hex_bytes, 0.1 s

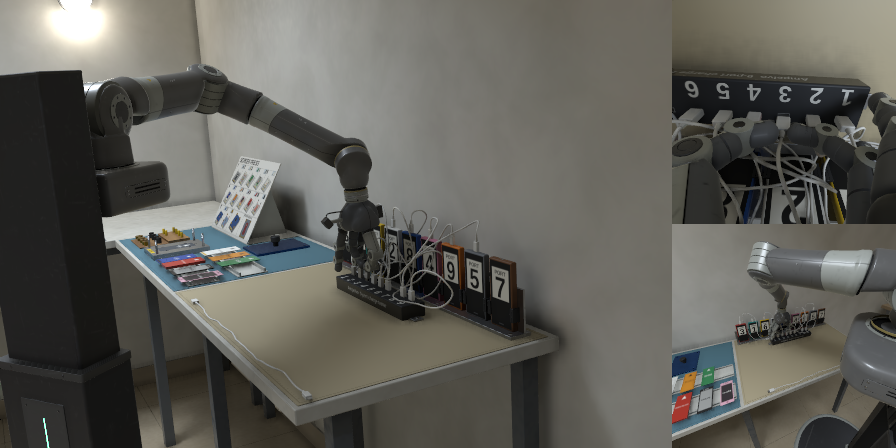R 40 471 1773, 5 100 1, -44 1 90, 8, tips 0 -18 159, 30 95 176, 0 14 160, -30 94 176. Base. Camera 537, -1 19 98, 100 7 0

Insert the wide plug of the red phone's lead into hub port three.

80280180D7E780C804FFF800800800800800800800800800800800800800800800
